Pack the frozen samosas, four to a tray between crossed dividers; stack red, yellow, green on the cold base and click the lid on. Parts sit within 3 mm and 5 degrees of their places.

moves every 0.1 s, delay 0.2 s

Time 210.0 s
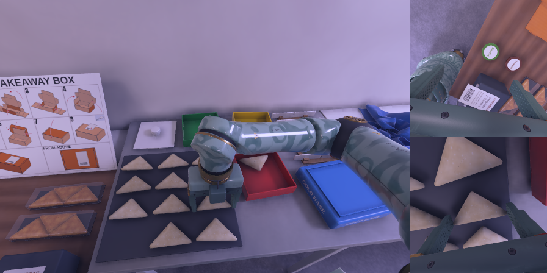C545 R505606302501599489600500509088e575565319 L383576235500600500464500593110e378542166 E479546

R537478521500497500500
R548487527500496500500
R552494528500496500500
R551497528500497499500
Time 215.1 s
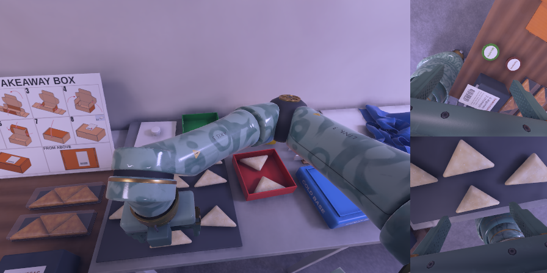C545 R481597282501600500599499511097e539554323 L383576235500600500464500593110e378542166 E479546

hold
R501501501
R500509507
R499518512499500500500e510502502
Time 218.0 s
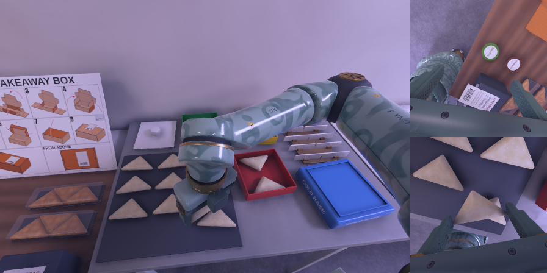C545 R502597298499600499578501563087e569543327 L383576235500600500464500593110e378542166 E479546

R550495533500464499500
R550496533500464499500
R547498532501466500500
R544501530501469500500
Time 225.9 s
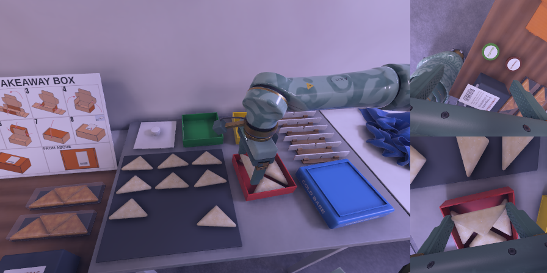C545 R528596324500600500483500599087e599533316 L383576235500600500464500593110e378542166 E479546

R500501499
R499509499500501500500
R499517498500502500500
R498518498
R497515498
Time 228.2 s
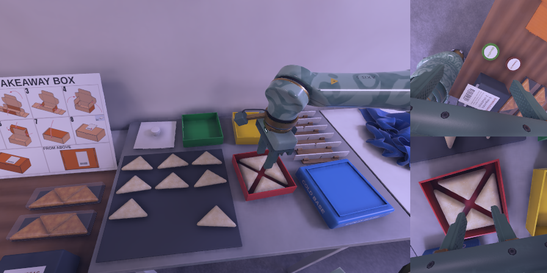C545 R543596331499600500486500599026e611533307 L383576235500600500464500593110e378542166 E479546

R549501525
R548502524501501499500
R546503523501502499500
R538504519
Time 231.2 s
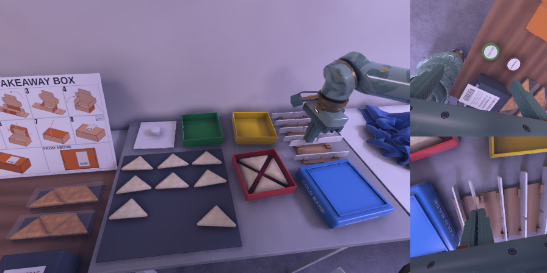C545 R578596350500600500485500599002e622534293 L383576235500600500464500593110e378542166 E479546

R457494470499476501500e493495511
R456495469499476501500
R455495468499476500500
R456496468499476500500
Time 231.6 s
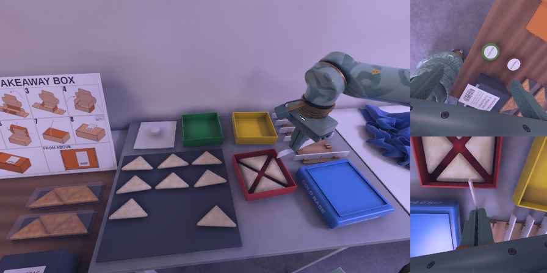C545 R560593337500600501454500589002e621533296 L383576235500600500464500593110e378542166 E479546

R458499470499478501500
R462502473499480501500
R471504480499484501500
R482505487499490501500
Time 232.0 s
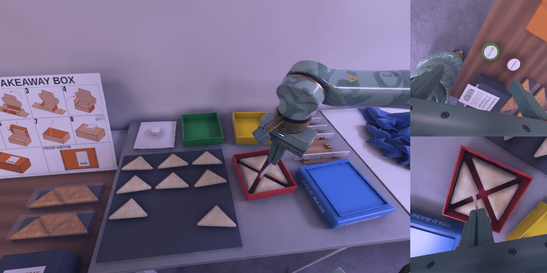C545 R542592324501600501426500568002e613531305 L383576235500600500464500593110e378542166 E479546

R491503493500495501500
hold
R499500499
hold
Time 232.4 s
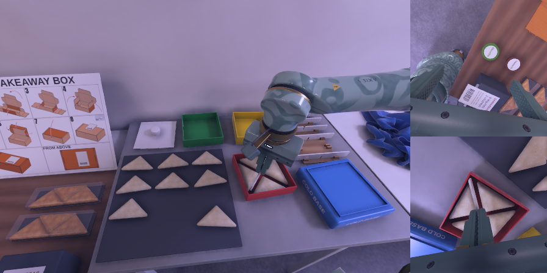C545 R535593319500600501418500557002e607532310 L383576235500600500464500593110e378542166 E479546

hold
R500502499
R500505499
R500507499
R500508499
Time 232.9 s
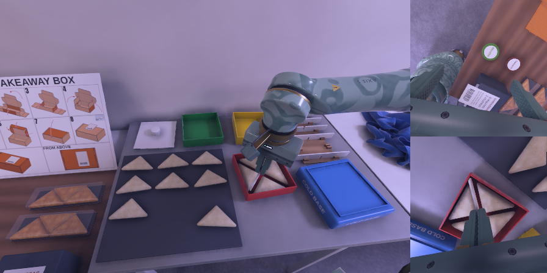C545 R535594319500600500418500557002e606532311 L383576235500600500464500593110e378542166 E479546

R500509499
R501510500
R501510500
R500509500
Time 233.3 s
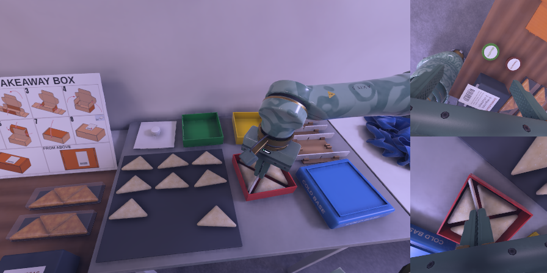C545 R535598319500600500418500557002e606533311 L383576235500600500464500593110e378542166 E479546

R500509500
R500508499
R500505499
hold
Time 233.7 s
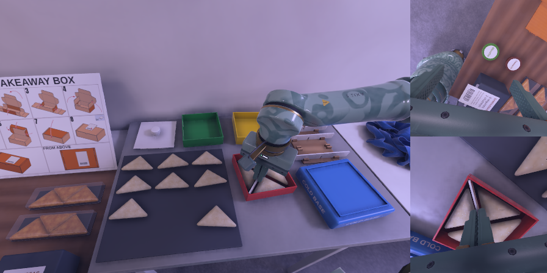C545 R535602319500600500418500557002e606535311 L383576235500600500464500593110e378542166 E479546

hold
hold
R501500500500500500510
R501500500500500500508
hold
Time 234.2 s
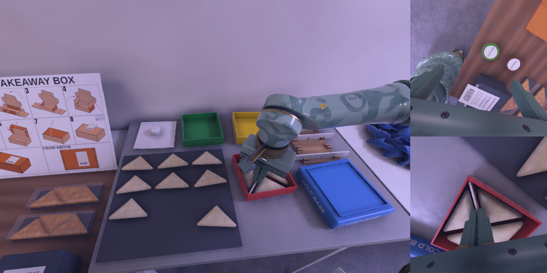C545 R535603319500600501418500557002e606536311 L383576235500600500464500593110e378542166 E479546

R500499500
R500493500
R500484500e500489500
R511481505500505500506
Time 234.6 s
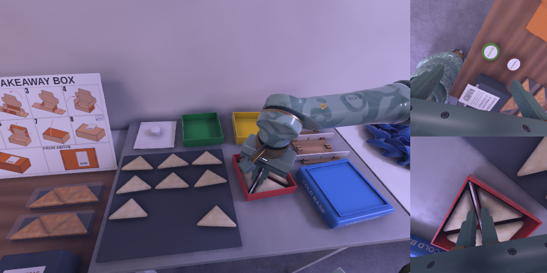C545 R535604319500600500418500557010e606536311 L383576235500600500464500593110e378542166 E479546

R529485514500515499500
R543491520500523500500
R550497523500526500500
R551500524500527499500
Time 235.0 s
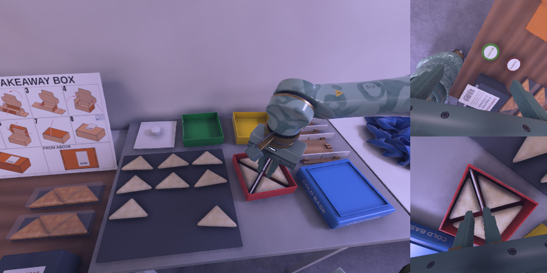C545 R541597322501600500425500566016e611532307 L383576235500600500464500593110e378542166 E479546

R552500525500528499500
R552501524500527499500
R550501523500526499500
R541503519500522499500
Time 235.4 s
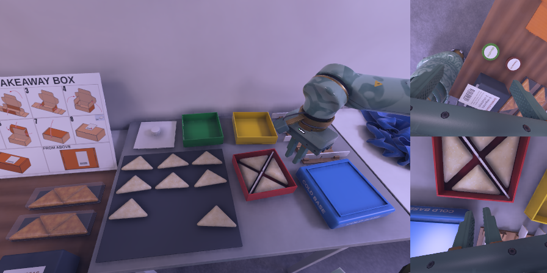C545 R563596333500600500457500590016e623534292 L383575235500600500464500593110e378542166 E479546

R528505513500515499500
R516505508501508499500
R507502504
hold
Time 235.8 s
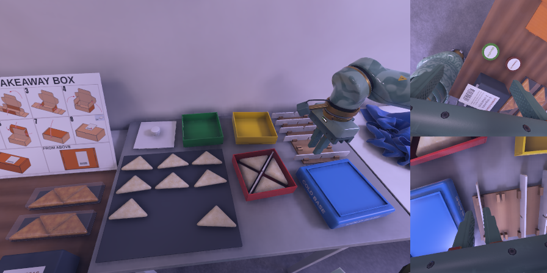C545 R580597341500600499488501599016e627534286 L383575235500600500464500593110e378542166 E479546

hold
hold
R500507499500501500500
R500514498
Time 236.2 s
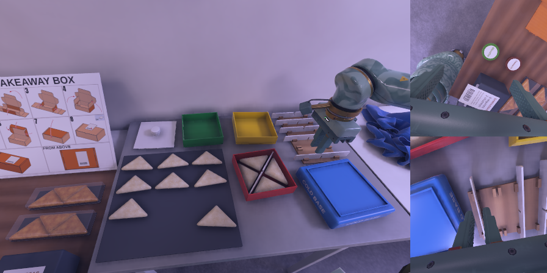C545 R582598342500600500490500600016e627534285 L383575235500600500464500593110e378542166 E479546

R500515499
R500512499
R500507499
hold
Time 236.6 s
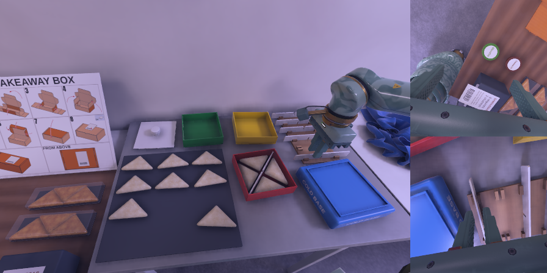C545 R582603341500600500491500600016e627535286 L383575235500600500464500593110e378542166 E479546

hold
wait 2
R500499500501500501484
hold
R500500500500500500500
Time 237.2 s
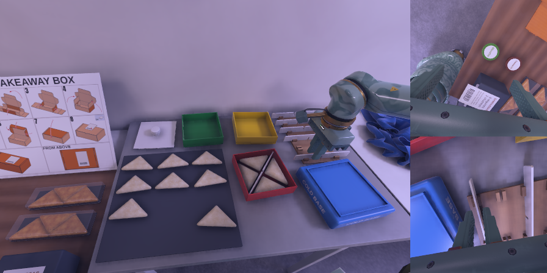C545 R582604341500600500491500600016e626535286 L383575235500600500464500593110e378542166 E479546

hold
R500498500
R500489500
R498479499500501500500
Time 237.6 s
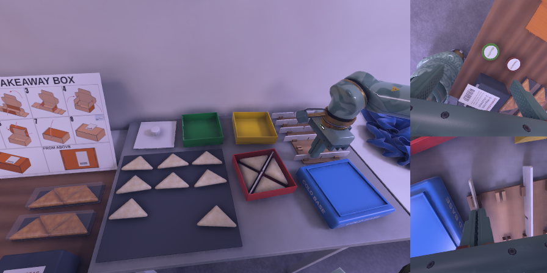C545 R582604341500600500491500600002e627535286 L383575235500600500464500593110e378542166 E479546

R488473497500506500500
R474472494500511500500
R458481490499517500500
R447492488499521500500e482494530
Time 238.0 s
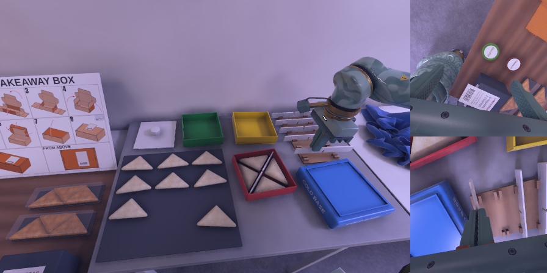C545 R578595341500600501498499600002e627534286 L383575235500600500464500593110e378542166 E479546

R442497487500523500500
R441498487500524500500
R443501486500523501500
R448504487500521501500
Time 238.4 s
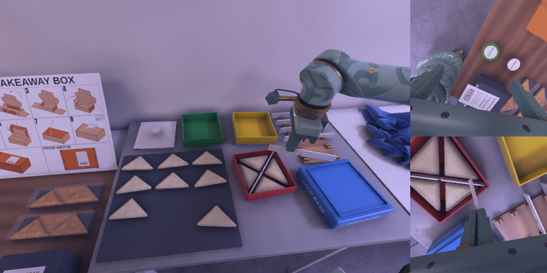C545 R555591335501600500530499596002e619532297 L383576235500600500464500593110e378542166 E479546

R460505490500516501500
R473505494500511501500
R487504497
R496501499
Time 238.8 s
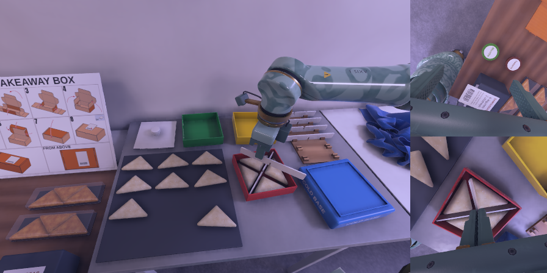C545 R535593330501600500555499584002e606533311 L383576235500600500464500593110e378542166 E479546

hold
hold
R500503500499500501500
R500505500
R500507500499500501500
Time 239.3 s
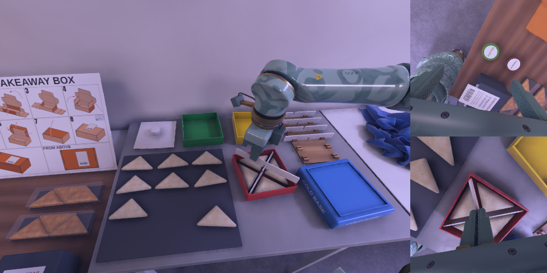C545 R533593330500600500557500582002e603534313 L383576235500600500464500593110e378542166 E479546

R500508500
R501509499
R501510499
R500509500
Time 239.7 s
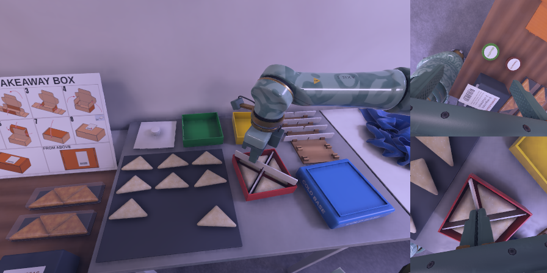C545 R533596330499600499557502582002e603536313 L383576235500600500464500593110e378542166 E479546

R500509500
R500509499
R500508499
R500505500
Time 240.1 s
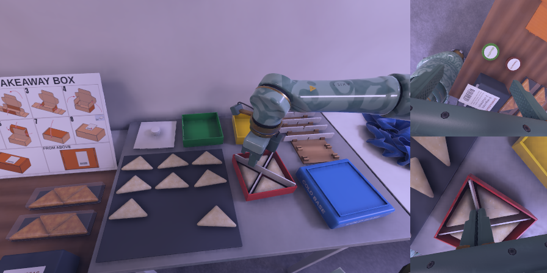C545 R533601330499600499557502582002e603537313 L383576235500600500464500593110e378542166 E479546

hold
hold
hold
R500500499500500500510
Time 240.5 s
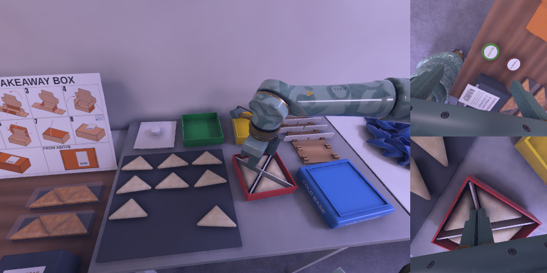C545 R533603330499600499557502582002e603539313 L383576235500600500464500593110e378542166 E479546

R500500499500500500508
hold
hold
R501494500
R501486500
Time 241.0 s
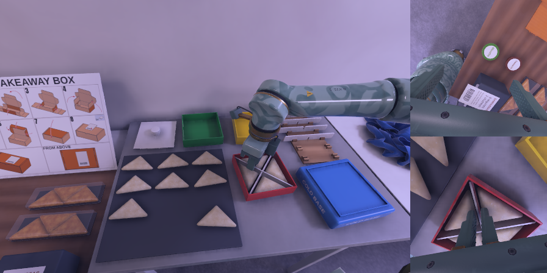C545 R533603330499600499557502582010e603539313 L383576235500600500464500593110e378542166 E479546

R495482492499506499540e497490503
R485483478498516497540
R477489466497524495540
R472495459495529495540
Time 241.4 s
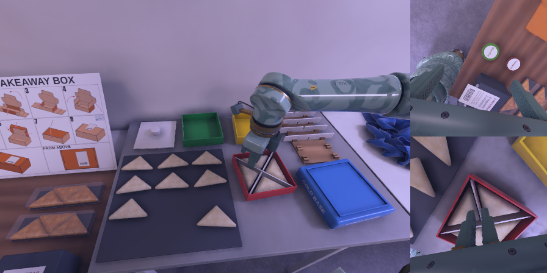C545 R532598329499600498560502580024e603536313 L383576235500600500464500593110e378542166 E479546

R470498456494531495533
R470499455494532496500
R470500456494531497500
R472502459494529498500
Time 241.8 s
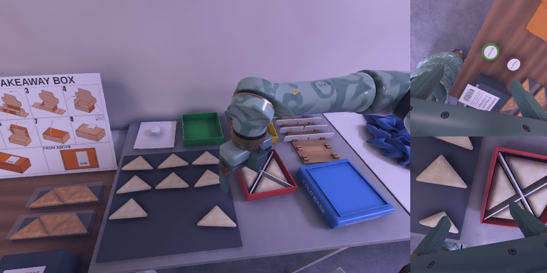C545 R521595312504600491587500548097e590538320 L383576235500600500464500593110e378542166 E479546

R477504467494523499500
R483504476496516500500
R490503486497510500500
R496501494
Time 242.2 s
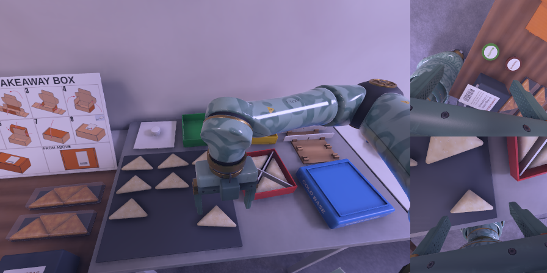C545 R509596295502598482600499508097e577547324 L383576235500600500464500593110e378542166 E479546

hold
hold
R501508500500501501500
R501516501500502501500
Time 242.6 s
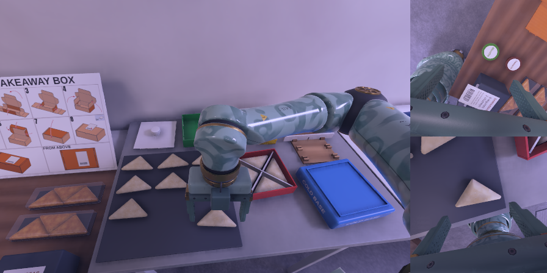C545 R506597291501598479600499499097e574550324 L383576235500600500464500593110e378542166 E479546

R501519501500502501500
R500519501
R500516500501501500500
R500512499
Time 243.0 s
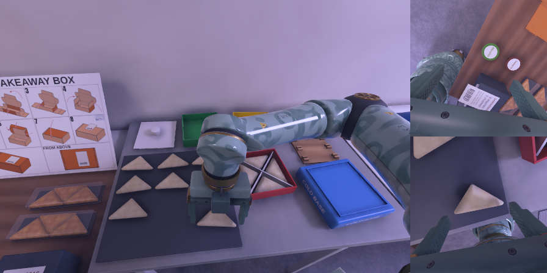C545 R506603292499598479600500497097e576554323 L383576235500600500464500593110e378542166 E479546

R500507500
hold
hold
hold
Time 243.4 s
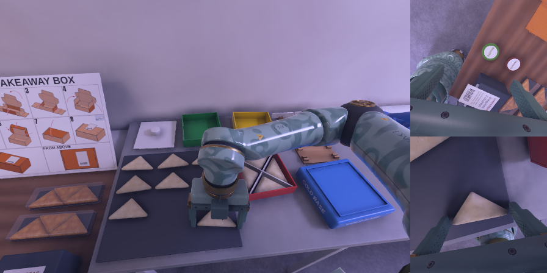C545 R506609292499598480600500496097e576557322 L383576235500600500464500593110e378542166 E479546

R500499499500500500487
hold
hold
hold
R500494500
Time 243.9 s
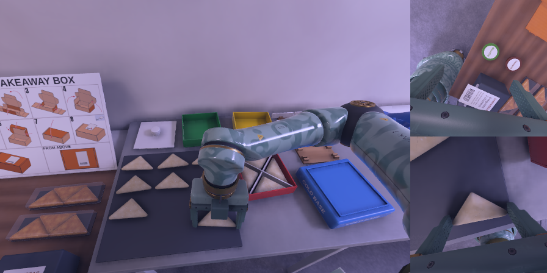C545 R506609292499598480600500496089e576557322 L383576235500600500464500593110e378542166 E479546

R500482500
R504475507500492501496
R510475519500479501500
R515481530500467500500
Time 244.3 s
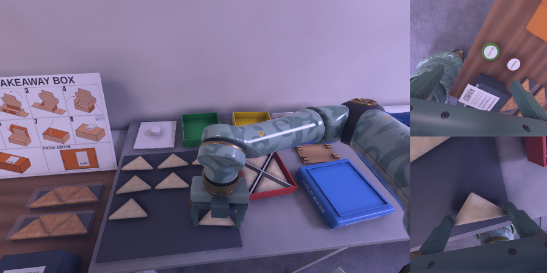C545 R506605292499598480600500496087e576555323 L383576235500600500464500593110e378542166 E479546

R518489537500459499500
R520495541500455500500
R521498543501453500500
R521498543501453500500
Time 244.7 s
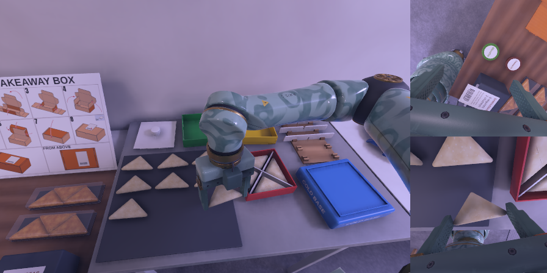C545 R512597303508598481591501541087e579542324 L383576235500600500464500593110e378542166 E479546

R519498542501454500500
R519499543501453500500
R519499544501453500500
R519498543500454500500
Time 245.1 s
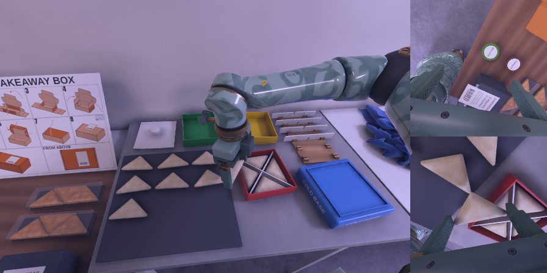C545 R521596322518598490543501590087e582531324 L383576235500600500464500593110e378542166 E479546

R518498543500453500500
R518499543501453501500
R517499542501454501500
R517498542501454500500
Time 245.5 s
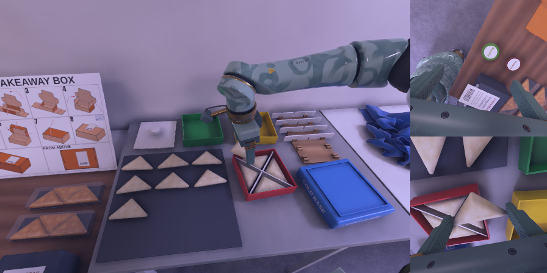C545 R529595341520598504473502596087e586524322 L383576235500600500464500593110e378542166 E479546

R516498542501454500500
R516500541501454500500
R515502539501457500500
R513503532501464500500
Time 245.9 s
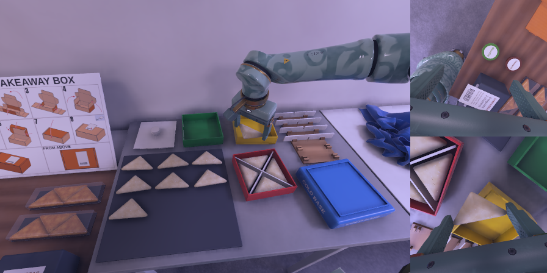C545 R536595360512598516417501556087e592522319 L383576235500600500464500593110e378542166 E479546

R509504523501474500500
R505503513500484500500
R502501505500493500500
hold
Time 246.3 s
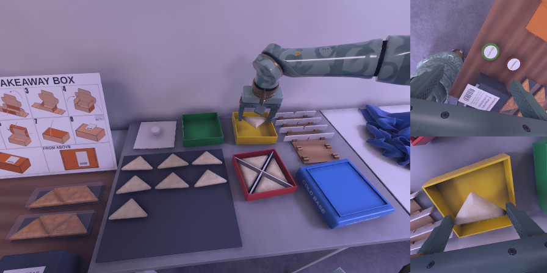C545 R542596374502598520400501506087e594524318 L383576235500600500464500593110e378542166 E479546

hold
hold
hold
R500501508
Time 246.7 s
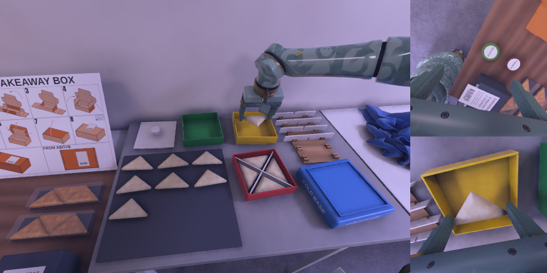C545 R542596376501598521400501499087e594524318 L383576235500600500464500593110e378542166 E479546

R500502516500501501500
R499503522501501501500
R499505523501501501500
R500508516
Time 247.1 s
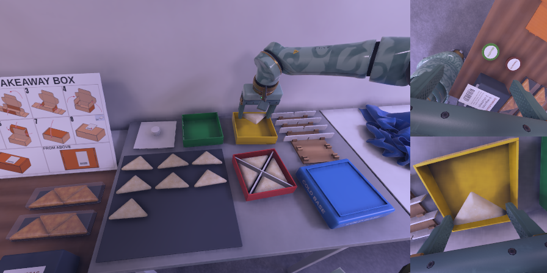C545 R542597380500598520400500500087e592525319 L383576235500600500464500593110e378542166 E479546

R501512507
R501514502
R500514501
R500512502
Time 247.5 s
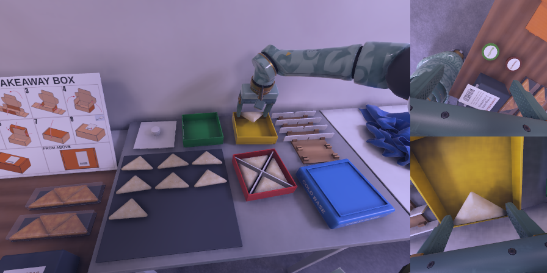C545 R542602386500598521400499501087e588528322 L383576235500600500464500593110e378542166 E479546

R500510501
R500505500
R501501500
hold
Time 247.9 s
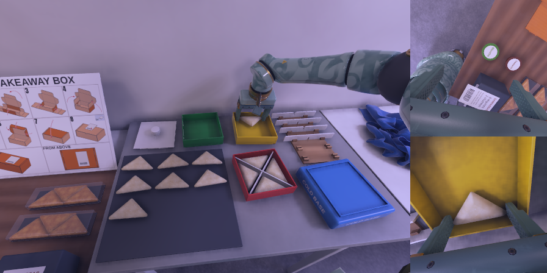C545 R542607387500598521400499501087e586531322 L383576235500600500464500593110e378542166 E479546

hold
R500500500500500500510
hold
hold
hold
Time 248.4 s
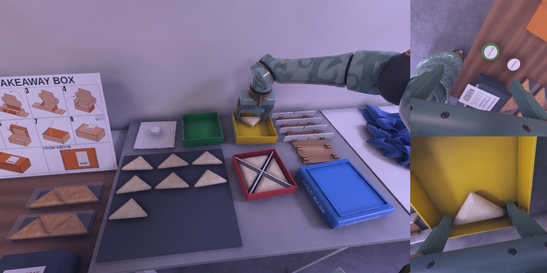C545 R542607387500598521400500501097e586531323 L383576235500600500464500593110e378542166 E479546

R500498499
R500493499
R501486499
R501479498
R498475495
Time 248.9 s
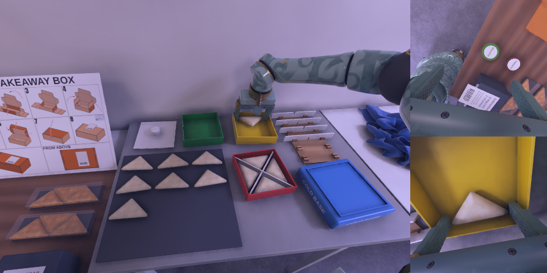C545 R542606387500598521400499501097e586531322 L383576235500600500464500593110e378542166 E479546

R487478484498500500500
R475485471496500500500
R468492461495500500500
R464497456495500500500
